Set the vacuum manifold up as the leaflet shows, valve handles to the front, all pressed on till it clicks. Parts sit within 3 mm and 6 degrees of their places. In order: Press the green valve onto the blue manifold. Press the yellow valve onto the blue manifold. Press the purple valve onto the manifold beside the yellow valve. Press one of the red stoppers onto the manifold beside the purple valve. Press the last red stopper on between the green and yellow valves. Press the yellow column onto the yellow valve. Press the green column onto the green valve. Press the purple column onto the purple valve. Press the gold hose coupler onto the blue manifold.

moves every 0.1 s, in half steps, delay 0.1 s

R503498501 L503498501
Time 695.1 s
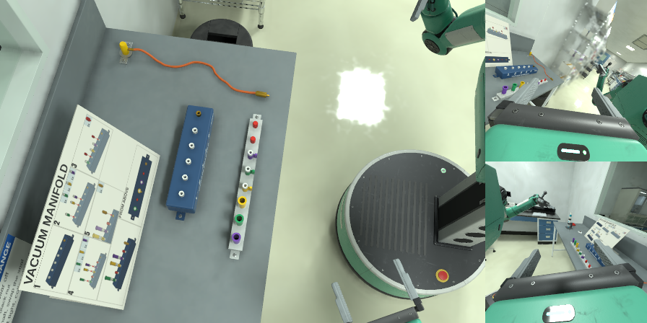C569 R590721435457508410414467539110e657798472 L560719281470507595588464531110e656763220

B505500500
B518500500
B535500500
B547500501
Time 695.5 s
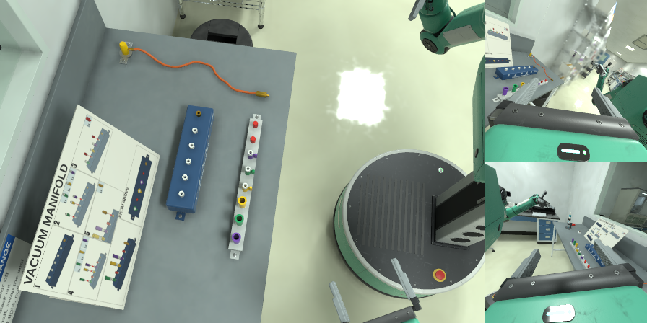C569 R587720435457508410414466539110e654798472 L557718281470507595588464531110e653763220

B549500501
B542500500
B529500500
hold
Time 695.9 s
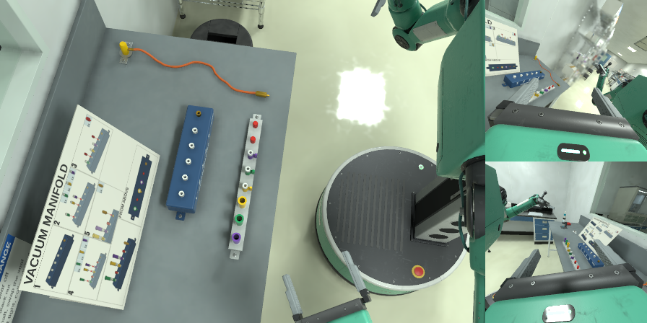C569 R565721439457508410414467538110e635798475 L536719285470508595588463531110e634763223

hold
hold
hold
hold
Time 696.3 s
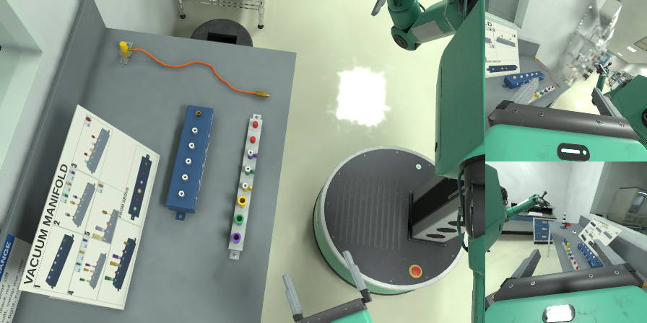C569 R567720438457508410414467538110e632798476 L537718284470507595588464531110e632763224

hold
hold
hold
hold
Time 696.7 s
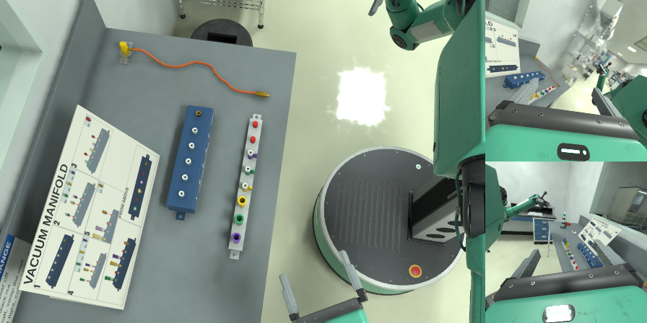C569 R565721439457508410414467538110e632798476 L536719284470507595588464531110e631763224

hold
hold
hold
L500494504503500501500
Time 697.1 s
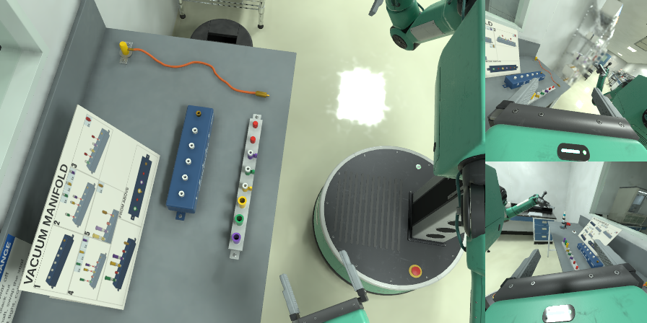C569 R566721439457508410414467538110e632798476 L536719284470507595588464531110e632763224

L494490511508500503500
L486486517511498506500
L481482521516498506500
L474478526520496506500e481512506
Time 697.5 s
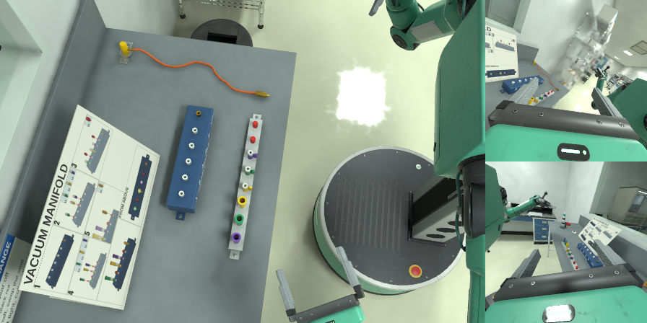C569 R566721438457508410414467538110e632798476 L534717287469501595589464529110e630764224

L470474531524494509500e477512508
L465470535528494510500e472516510
L460466537530492509500e463522516
L456464539533490505500e460522518
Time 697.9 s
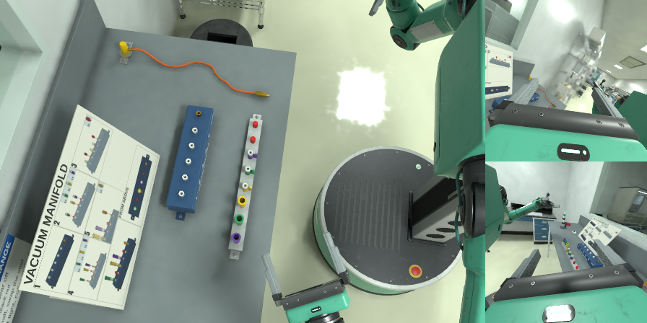C569 R566721438457508410414467538110e632798476 L527711293466482592590464526110e625767226

L451464543535488505500e454522520
L446468545536488502500e450522520
L443470549536486497500e444522522
L438476553534484492500e441520524
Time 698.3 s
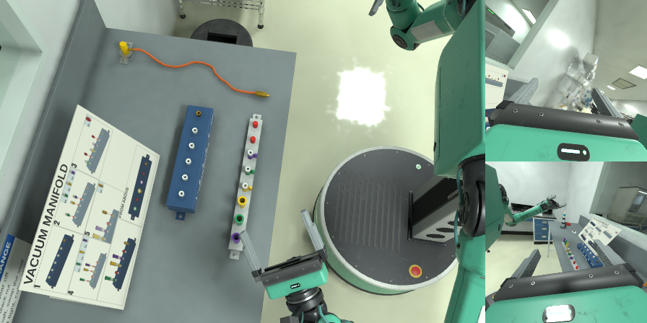C569 R566721439457508410414467538110e632798476 L515705302460459582589460523110e615772230

L436482558532482488500e437516525
L434492564528482484500e433512527
L437504571524484479500e430508529
L441516580516484476500
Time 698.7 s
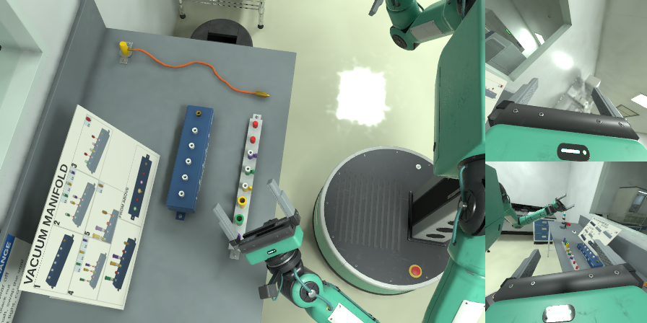C569 R566721439457508410414467538110e632798476 L501702314447447566582447523110e602775235

L445528589509484470500
L451540598501484467500e423490529
L461554602493484464500e423486529
L474568605484488463500e423482529
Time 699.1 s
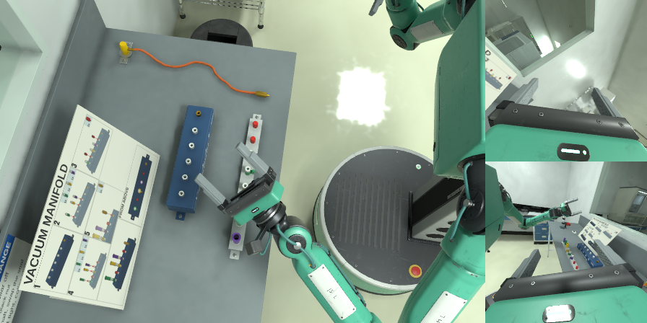C569 R566721439457508410414467538110e632798476 L490709333429457556565430529110e587775241

L488578603476490465500e426474526
L499586598469490463500
L511592591461492467500
L522598580456494469500e432462525
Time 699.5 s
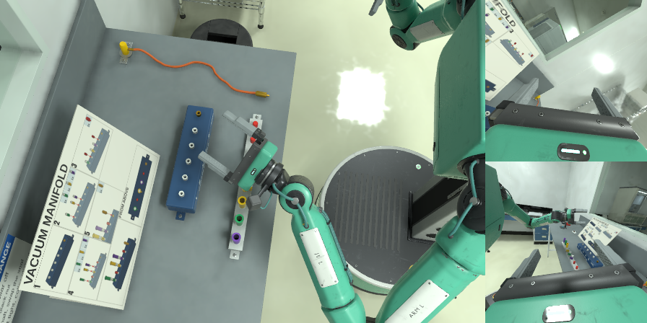C569 R566721439457508410414467538110e632798476 L487725355417487555543423546110e572771248

L530598563452494471500e436458523
L538596547449494474500e438454523
L541594530447496477500e444456522
L541590515446496480500e450456520
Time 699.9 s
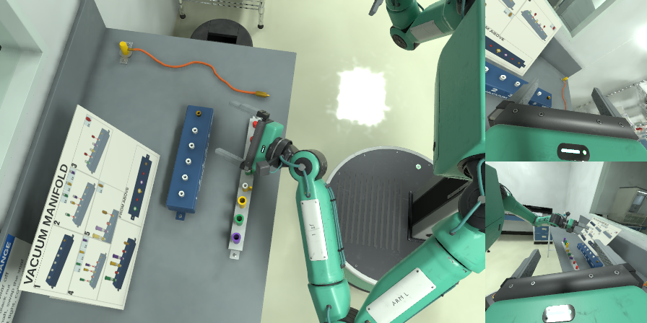C569 R566721439457508410414467538110e632798476 L493746367415521549526437573110e559764253

L539582500446496482500e454456520
L538570488450498485500e461460517
L537560480451498488500e465462515
L533550475455498491500e470464515
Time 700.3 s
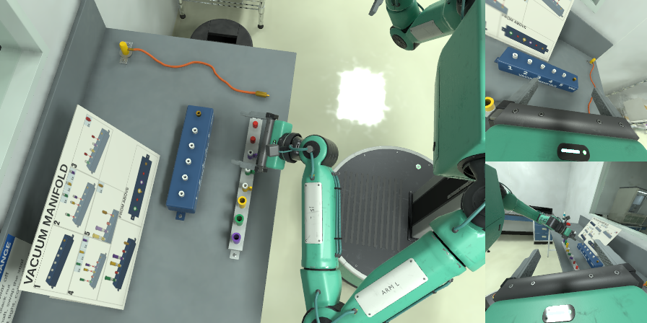C569 R566721439457508410414467538110e632798476 L501763367418547534519465592110e549755257

L527540473459498492500e473468514
L523532473466498493500e479474511
L517524475473498494500e484478509
L513516479479498496500e488484507
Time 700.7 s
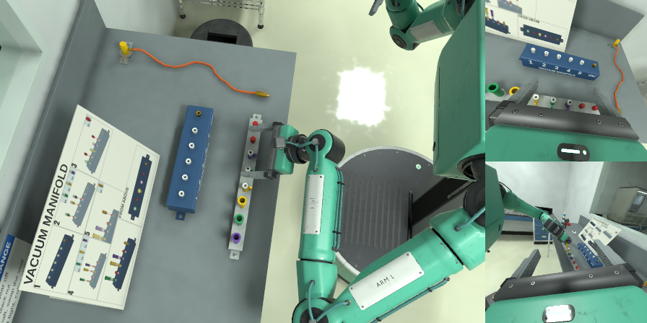C569 R566721439457508410414467538110e632798476 L506771361421558518516491598110e544749259

L509510485484498498500e490488507
L507506491
hold
hold
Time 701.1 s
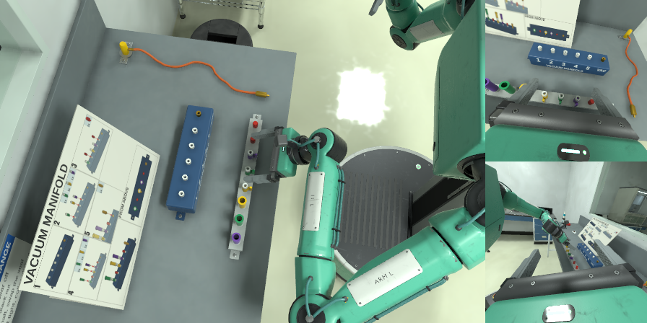C569 R566721439457508410414467538110e632798476 L507773359421560512515500599110e542746260

hold
hold
hold
L502496499
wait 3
L495526498500500500461
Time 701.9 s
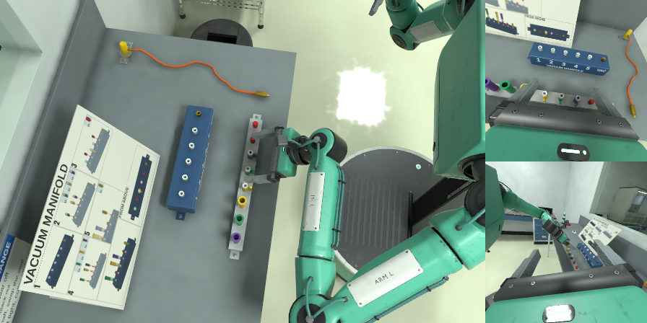C569 R566721439457508410414467538110e632798476 L507773359421560512515500599110e542746260

L488554498500500500460
L486578497502500499460
L486584497502500499460
L492576497500500500471
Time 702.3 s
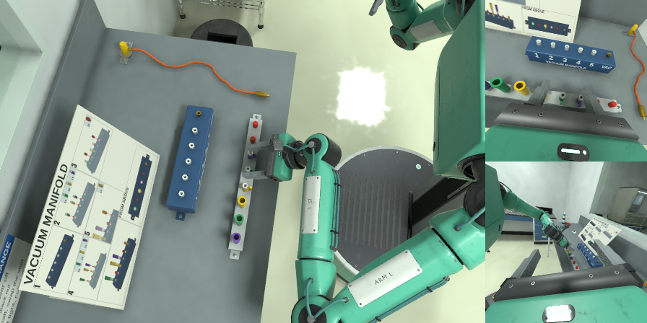C569 R566721439457508410414467538110e632798476 L505783359421561512515499599059e544750259

L500556500
L503532501
L502516499
L499506498
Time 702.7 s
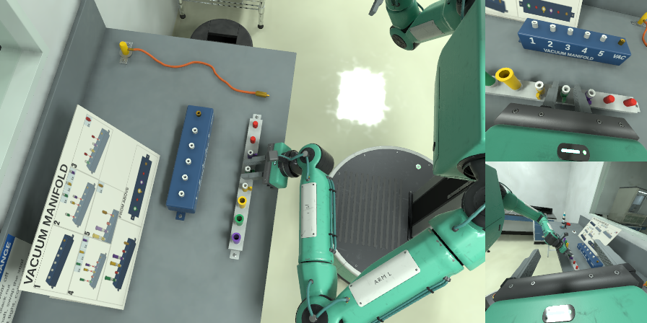C569 R566721439457508410414467538110e632798476 L504796359421561512515499599030e547755260

L502502499
hold
L502498499
L500498500500500500470
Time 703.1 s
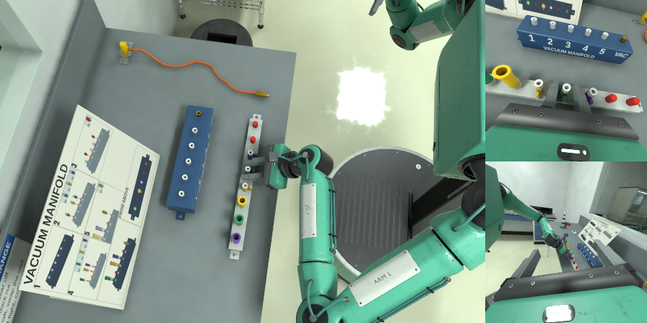C569 R566721439457508410414467538110e632798476 L504797359422561512515499599030e547755260

hold
L502498499
hold
hold
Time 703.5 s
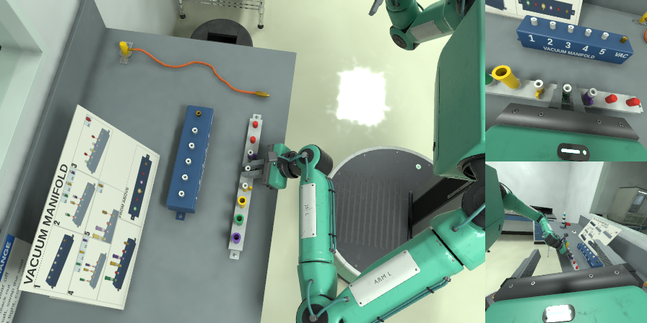C569 R566721439457508410414467538110e632798476 L504797359422561512515499599014e547755260

hold
L499474498
L490448498
L462434488
L433436477
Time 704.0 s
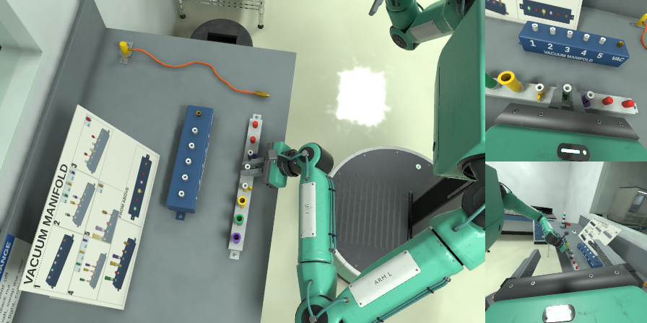C569 R566721439457508410414467538110e632798476 L503792359422561512515499599014e546753259

L411448465
L401462458
L399476453
L400484450
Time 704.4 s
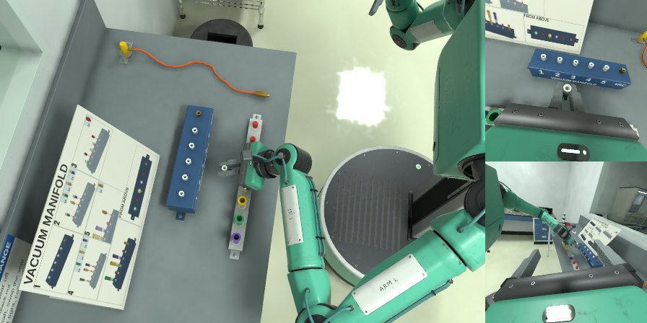C569 R566721439457508410414467538110e632798476 L486781352422561512515500599014e545744254

L408492453
L418496457
L440502467
L462504477
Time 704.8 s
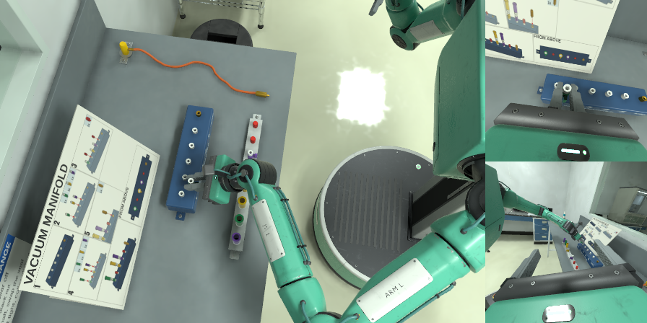C569 R566721439457508410414467538110e632798476 L466780343422561512515499599014e545739251

L483502490500498500500
L497498497
hold
hold
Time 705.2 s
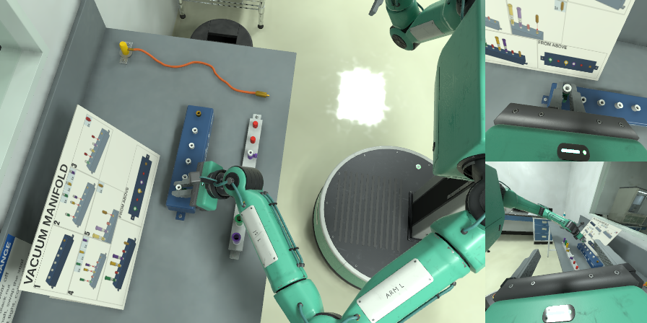C569 R566721439457508410414467538110e632798476 L460780340422561512514499599014e545738251

hold
L502506499
L503514501502502499500
L503520501
L502520499
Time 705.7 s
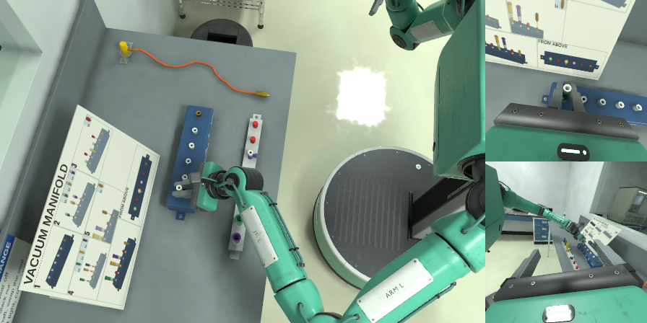C569 R566721439457508410414467538110e632798476 L460782340422561512515499599014e545739251

L502522499
L502528499
L500536500
L500540500
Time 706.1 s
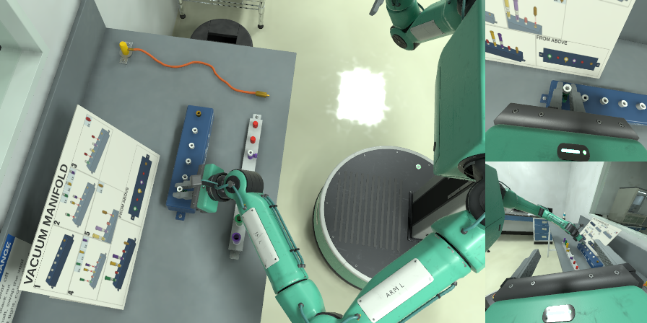C569 R566721439457508410414467538110e632798476 L460784340421560513515498599014e546741251

L500534500
L500532500
L502514499
L502498499
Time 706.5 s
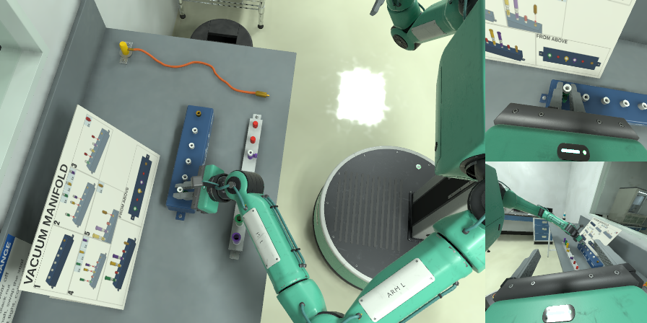C569 R566721439457508410414467538110e632798475 L460786340421559513515498599014e546741251

L504494498
hold
hold
hold
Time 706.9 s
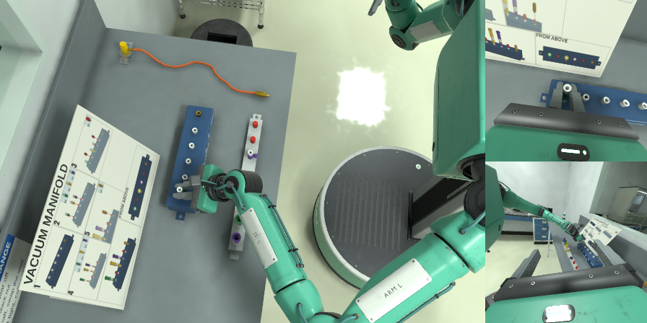C569 R565721439457508410414467538110e632798476 L460786340422561513515499599014e546741251

hold
L503498501
L503502501500500500516
hold
hold
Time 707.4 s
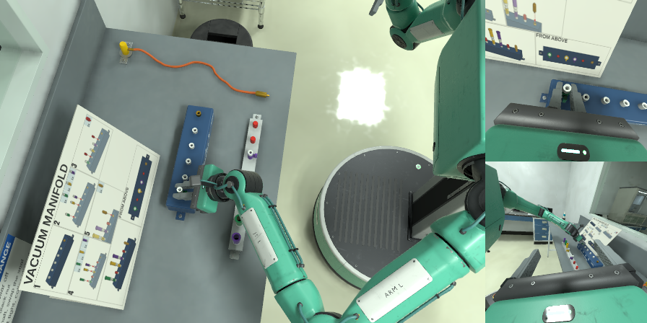C569 R566721439457508410414467538110e632798476 L460786340422561513515499599027e546741251

hold
L506496498
L522480495
L541462493e507482482
L562444497e509474476
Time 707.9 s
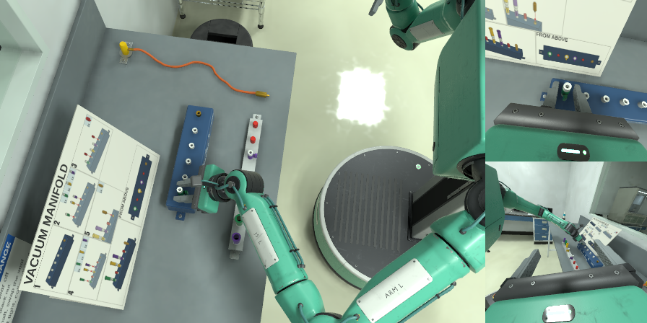C569 R565721439457508410414467538110e632798476 L462785340422561513515499599030e546740250

L579436501e511476476
L594450509e510488483
L599476518e508504492
L598508525e504520505
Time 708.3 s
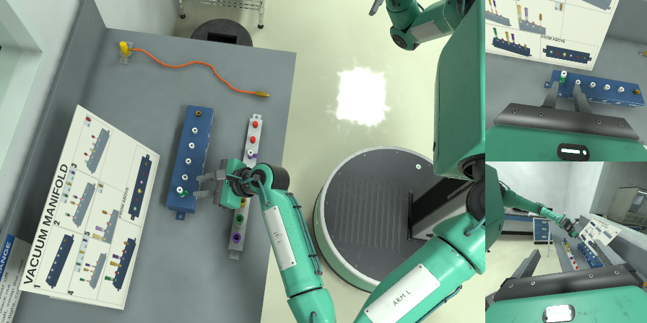C569 R566721439457508410414467538110e632798476 L477774340422561513515498599030e549736245

L596532526501500502500e504530514
L582550523e505540517
L562552517
L540546511500500500500
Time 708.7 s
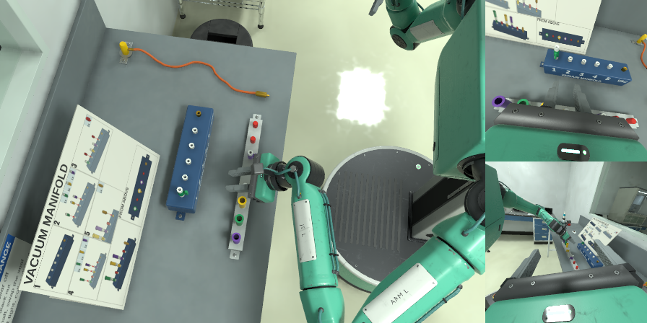C569 R566721439457508410414467538110e632798476 L496779345421560513515498599030e550741246

L524534505
L512518502
L504504500
hold
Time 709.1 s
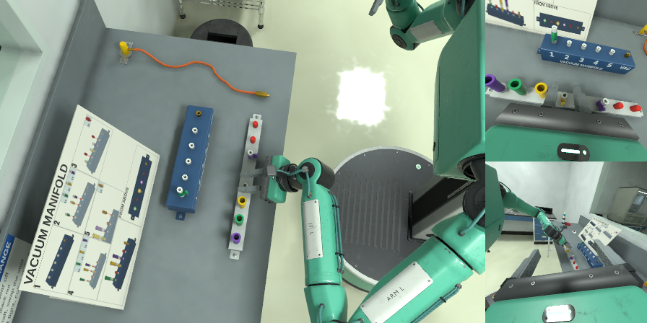C569 R566721439457508410414467538110e632798476 L502786347421560513515498599030e551746247

hold
L502518499
L502536499498500501500
L502544499
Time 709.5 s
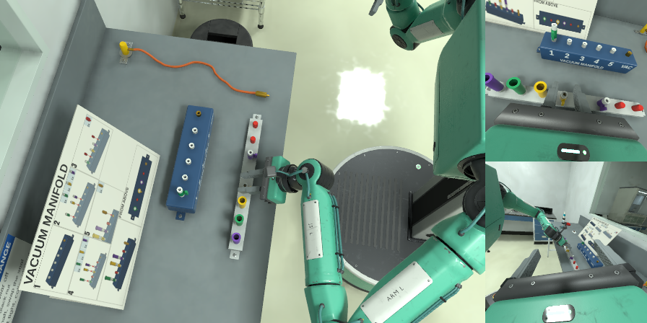C569 R566721439457508410414467538110e632798476 L502789347421561513515499599030e552747247

L501536502
L503526501
L502514499
L502506499
